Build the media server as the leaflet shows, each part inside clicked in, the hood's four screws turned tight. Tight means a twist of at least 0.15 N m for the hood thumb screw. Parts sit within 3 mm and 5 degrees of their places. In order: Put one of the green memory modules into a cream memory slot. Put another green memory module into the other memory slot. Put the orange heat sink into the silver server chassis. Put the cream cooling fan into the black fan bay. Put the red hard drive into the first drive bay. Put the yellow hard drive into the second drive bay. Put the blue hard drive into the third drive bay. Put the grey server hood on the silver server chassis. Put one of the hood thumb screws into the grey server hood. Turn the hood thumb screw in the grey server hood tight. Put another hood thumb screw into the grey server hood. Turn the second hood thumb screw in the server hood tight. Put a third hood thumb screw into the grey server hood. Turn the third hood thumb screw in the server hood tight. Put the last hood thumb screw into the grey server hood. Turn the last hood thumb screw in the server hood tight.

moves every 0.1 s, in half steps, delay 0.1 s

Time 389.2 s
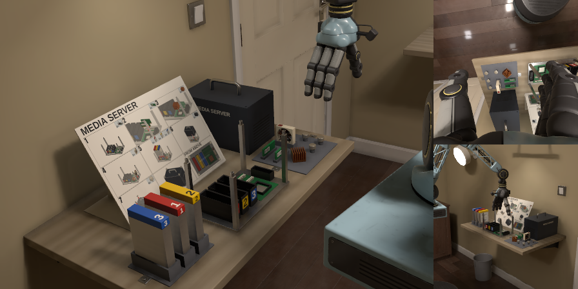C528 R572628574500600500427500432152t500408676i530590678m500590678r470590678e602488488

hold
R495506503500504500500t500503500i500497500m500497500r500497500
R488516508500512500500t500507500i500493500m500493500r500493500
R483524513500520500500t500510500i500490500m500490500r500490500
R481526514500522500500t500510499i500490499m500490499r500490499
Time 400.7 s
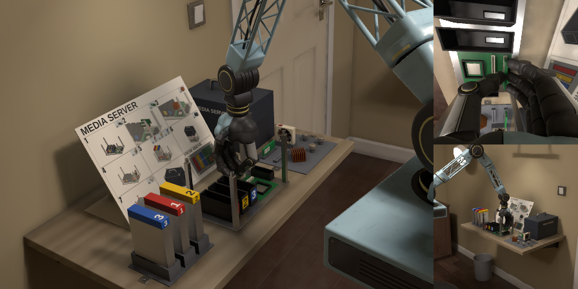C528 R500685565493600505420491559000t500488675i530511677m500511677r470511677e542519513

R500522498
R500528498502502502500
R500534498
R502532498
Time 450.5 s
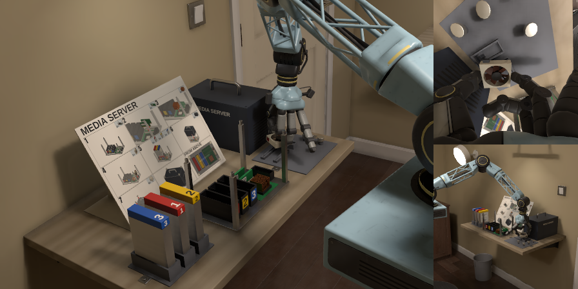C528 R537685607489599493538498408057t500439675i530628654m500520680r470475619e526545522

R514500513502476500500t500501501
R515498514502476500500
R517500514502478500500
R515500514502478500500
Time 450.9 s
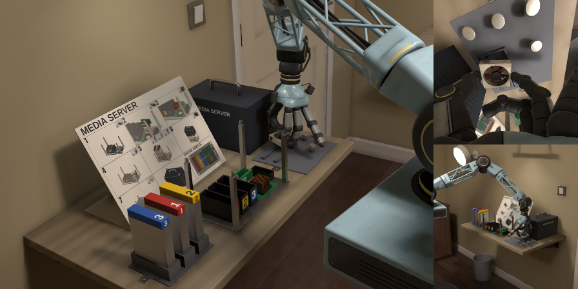C528 R540685609490599492553498415057t500439675i530628654m500519680r470475619e530546525

R515500514502476500500
R514500511502476500500
R514500511502476500500
R515498514500476500500
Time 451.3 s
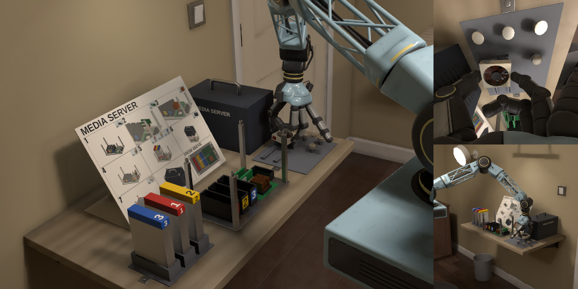C528 R544685613492599492569500427057t500439675i530628654m500519680r470475619e533547527

R515500514500478500500
R512506511500482500500
R508510508502486500500
hold
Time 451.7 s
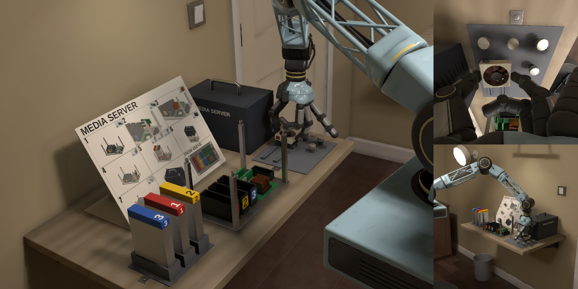C528 R547686615493599490579500439057t500439675i530628654m500519680r470475619e536549530

hold
R500498500500500500500
hold
hold
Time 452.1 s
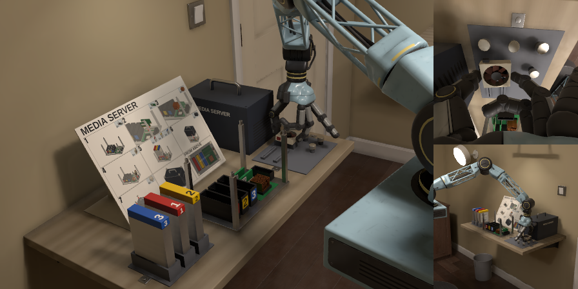C528 R548686616493599491580500440057t500439675i530628654m500519680r470475619e537549530

R498500498500502498500
R496502499499504496500
R494504499499506494500
R494504499499506494500
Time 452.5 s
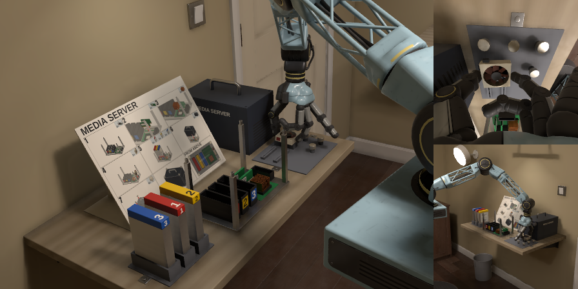C528 R547687616495599490579498439057t500439675i530628654m500519680r470475619e536550530

R494504499501504494500
R496506499501502496500
R498506500500502498500
hold
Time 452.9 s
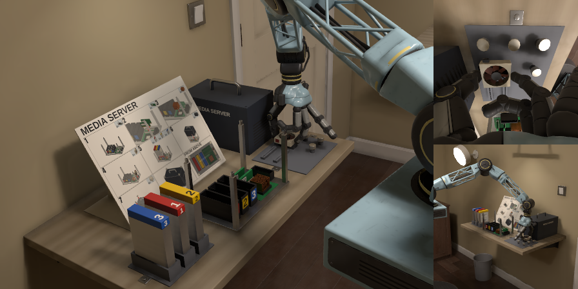C528 R546688615498600491577495437057t500438675i530628654m500519680r470475619e532552529

hold
Rt500492499m500503499
Rt500489498
Rt500489498
Rt500493499m500502499
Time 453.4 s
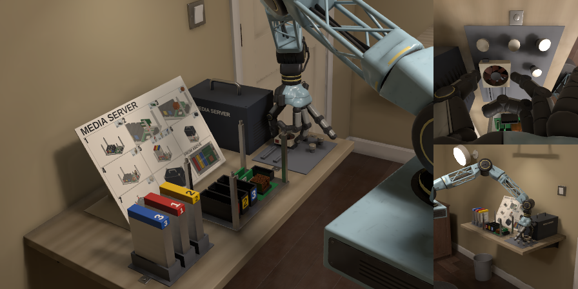C528 R546688615499600491577495436060t500436675i530628654m500520679r470475619e532552529

Rt500499501m500500499
Rm500499499
Rt500501502
Rt500500501
Rt500498501
Rt500497500
